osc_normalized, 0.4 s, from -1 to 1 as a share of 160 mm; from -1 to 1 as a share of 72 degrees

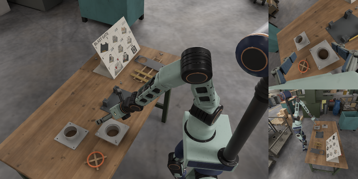R 496 -47 190, 58 -25 -77, -58 -80 -18, 138. Base. Camera 260 656 1140, 9 -69 -72, -99 -12 -1

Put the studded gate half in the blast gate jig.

[0.045, 0.241, -0.081, -0.146, -0.022, 0.161, -1.00, 0.000, 0.000, 0.000]
